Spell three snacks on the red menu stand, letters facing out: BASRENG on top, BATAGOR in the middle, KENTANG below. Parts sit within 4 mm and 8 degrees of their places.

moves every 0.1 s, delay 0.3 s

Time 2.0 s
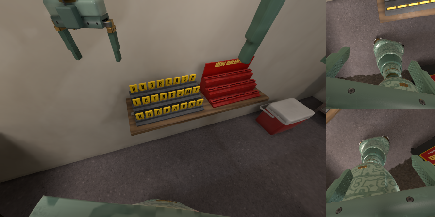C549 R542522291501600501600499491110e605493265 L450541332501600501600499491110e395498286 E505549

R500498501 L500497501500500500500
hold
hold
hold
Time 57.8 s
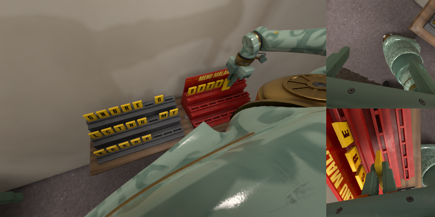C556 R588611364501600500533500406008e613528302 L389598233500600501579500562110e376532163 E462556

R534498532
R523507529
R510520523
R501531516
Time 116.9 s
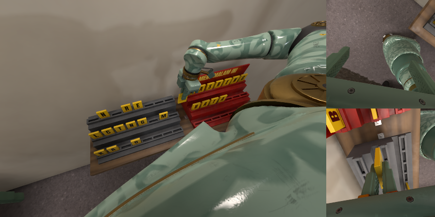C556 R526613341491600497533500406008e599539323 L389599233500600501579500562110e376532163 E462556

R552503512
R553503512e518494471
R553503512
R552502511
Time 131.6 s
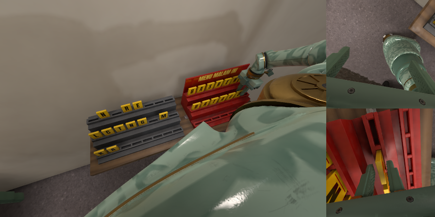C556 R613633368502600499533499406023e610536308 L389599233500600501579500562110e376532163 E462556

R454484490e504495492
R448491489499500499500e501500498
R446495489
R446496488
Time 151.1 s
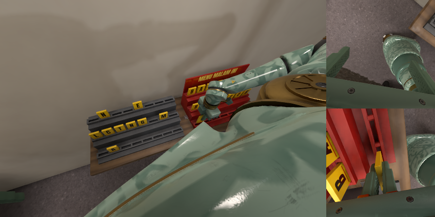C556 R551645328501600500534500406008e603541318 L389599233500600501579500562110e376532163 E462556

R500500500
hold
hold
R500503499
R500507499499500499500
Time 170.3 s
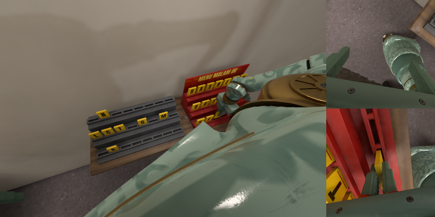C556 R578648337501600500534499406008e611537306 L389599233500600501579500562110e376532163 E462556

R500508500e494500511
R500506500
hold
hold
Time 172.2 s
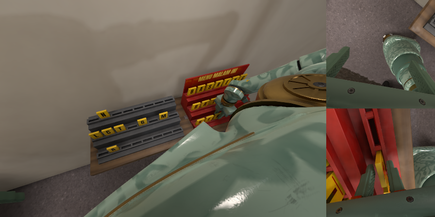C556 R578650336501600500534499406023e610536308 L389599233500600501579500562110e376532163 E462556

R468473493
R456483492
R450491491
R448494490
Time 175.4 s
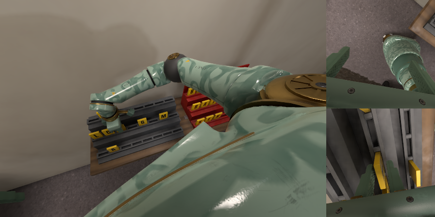C556 R443640312500600502534502406023e509563331 L389599233500600501579500562110e376532163 E462556

R500499500500501500477
hold
R501500500
R501500500
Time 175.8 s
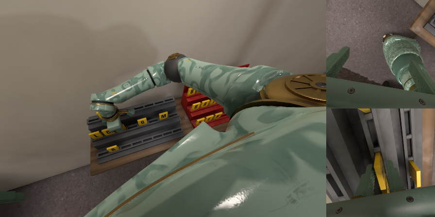C556 R443640312500600502534502406021e509563331 L389599233500600501579500562110e376532163 E462556

hold
R500498501
R500495501
R500489501
R500482500
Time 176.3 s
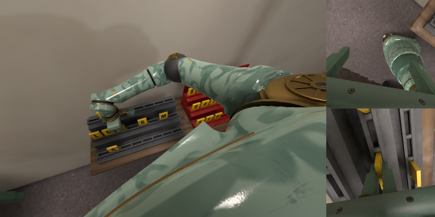C556 R443640312500600502533502406008e509563331 L389599233500600501579500562110e376532163 E462556

R501472498
R502463495500499500500
R507464492
R515471488
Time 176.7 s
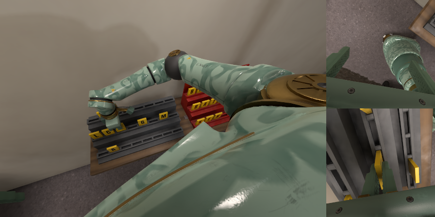C556 R443634312500600502533502406008e509559333 L389599233500600501579500562110e376532163 E462556

R528483492
R542493500
R551501506
R554504509
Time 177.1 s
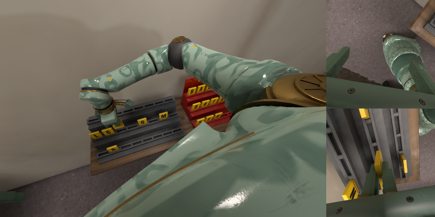C556 R447620309500600502534502406008e514551338 L389599233500600501579500562110e376532163 E462556

R555506510
R555506510
R555506510
R556506510
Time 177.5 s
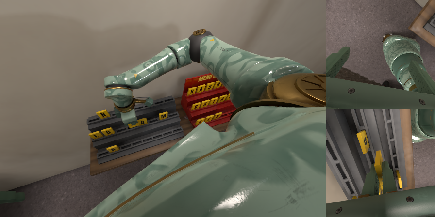C556 R469620311500600502534502406008e535550343 L389599233500600501579500562110e376532163 E462556

R555506511
R555505510
R554505510
R554505510
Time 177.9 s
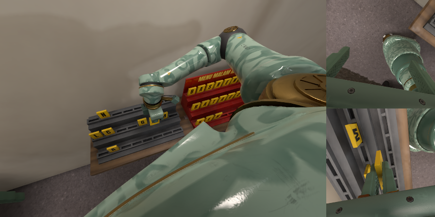C556 R493623315500600501534501406008e561549342 L389599233500600501579499562110e376532163 E462556

R554505510500500499500
R554504510
R554504510
R554505510
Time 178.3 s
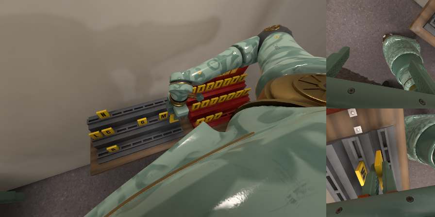C556 R517625320500600501534501406008e587544332 L389599233500600501579499562110e376532163 E462556

R553505510
R554504511
R554504511e526486459
R553504511e520489462
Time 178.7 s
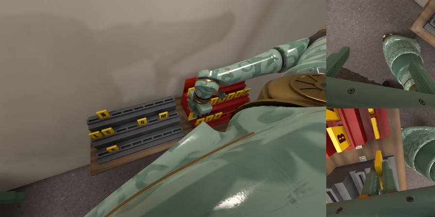C556 R541628324500600500534500406008e606537314 L389599233500600501579500562110e376532163 E462556

R553504511e515487467
R554504510500500499500e510488473
R553505511e508491477
R551506512e505495483
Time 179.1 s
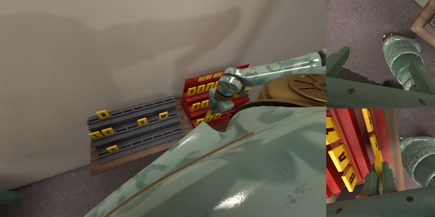C556 R565630329501600500534500406008e616531297 L389599233500600501579500562110e376532163 E462556

R540509516e501501496
R526514519
R511522518
R500530515
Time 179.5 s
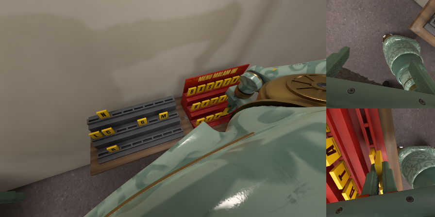C556 R585632333501600499534499406008e618529290 L389599233500600501579500562110e376532163 E462556

R497529510
R498521504501501500500
R499511500
R500504499500500500500
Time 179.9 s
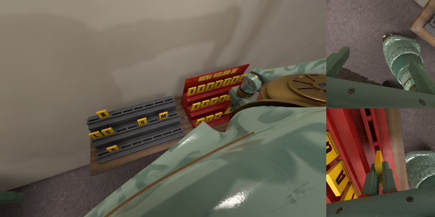C556 R592643341502600499534499406008e614534300 L389599233500600501579500562110e376532163 E462556

R500500499
hold
hold
hold
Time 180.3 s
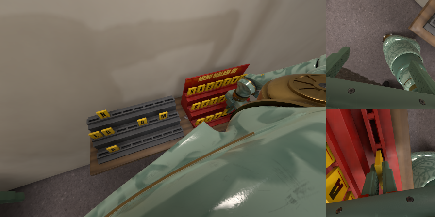C556 R592648341502600500534499406008e613535303 L389599233500600501579500562110e376532163 E462556

R501503500
R501507499
R500510499
R500510500
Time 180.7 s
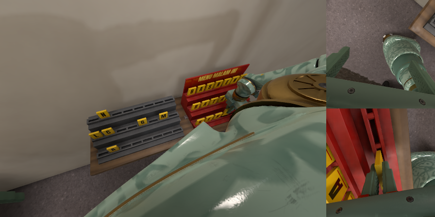C556 R592648341502600500534499406008e613535303 L389599233500600501579500562110e376532163 E462556

R500508500
R500506500e495501507
Re497499506
hold
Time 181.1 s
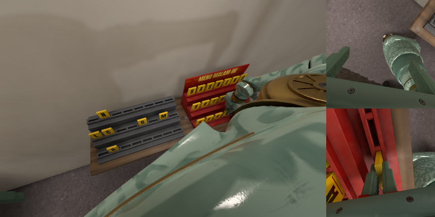C556 R592652341502600500534499406008e611537306 L389599233500600501579500562110e376532163 E462556

hold
hold
R500500500
hold
hold
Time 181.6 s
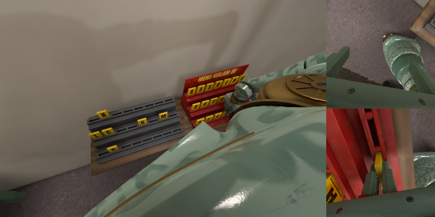C556 R592654341502600500534499406008e611537308 L389600233500600501579500562110e376532164 E462556

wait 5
R500500500500500500515
hold
hold
R500494500
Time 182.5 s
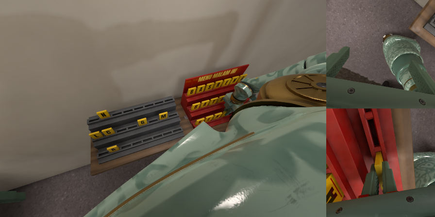C556 R592653341502600500534499406008e611537308 L389600234500600501579500562110e376532163 E462556

R500485499
R499475499
R497466498
R485467495
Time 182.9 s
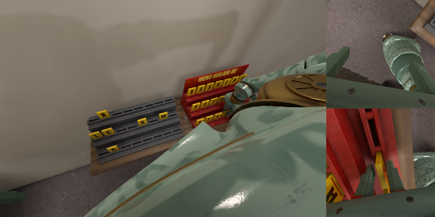C556 R592653341502600499534499406023e611537307 L389600233500600501579500562110e376532163 E462556

R470474490
R458485486e500502500
R451494484
R448499483
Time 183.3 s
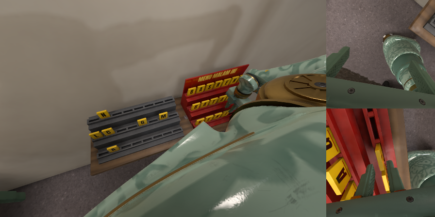C556 R587639340502600500534499406023e615531299 L389600234500600501579500562110e375532164 E462556

R448500482
R449500482
R449500482
R449500482
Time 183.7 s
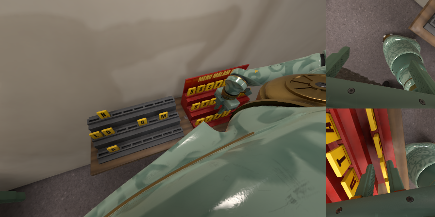C556 R566636333502600500533499406023e612534306 L389600233500600501579500562110e376532163 E462556

R448500482
R448500482
R449499482e457517535
R449499483e451516533
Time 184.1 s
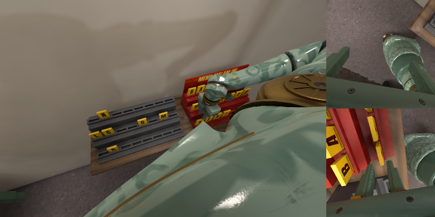C556 R543636325502600500533500406023e600542321 L389600233500600501579500562110e376532163 E462556

R449500483e448516529
R449500482500500501500e445516524
R449500482e444517518
R449499482
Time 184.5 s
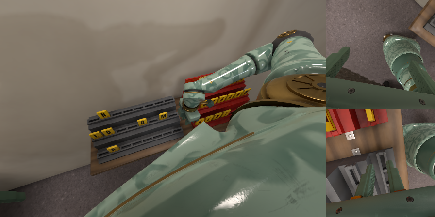C556 R520636318502600501533500406023e579549336 L389600233500600501579500562110e376532163 E462556

R449499482
R449500483
R449499483
R449499483
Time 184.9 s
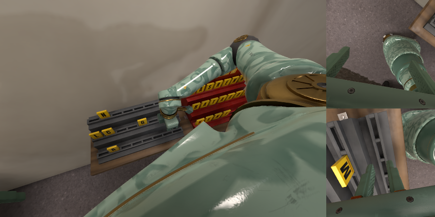C556 R497636310501600501533501406023e553557342 L389600233500600501579500562110e376532163 E462556

R449499483
R449499483
R449499483
R448499483
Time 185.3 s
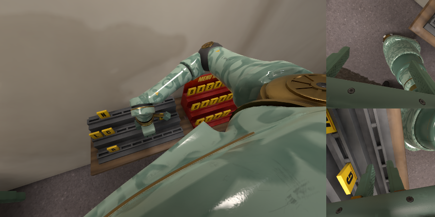C556 R474636303501600501533501406023e529561340 L389600233500600501579500562110e376532163 E462556

R449500483
R453505484
R459514487
R471525492
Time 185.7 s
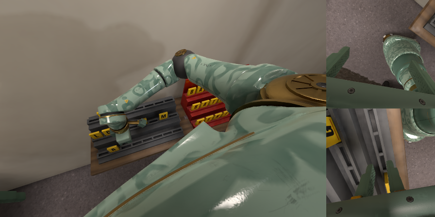C556 R451636295501600502533501406023e507563331 L389600233500600501579500562110e376532163 E462556

R487535496
R497534500
R500526501
R501515502
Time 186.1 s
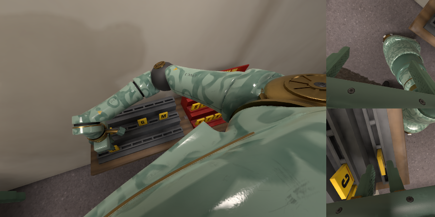C556 R435644290501600502533501406023e497569320 L389600234500600501579500562110e376532164 E462556

R501506501500500501500
hold
hold
R501500500500500500477
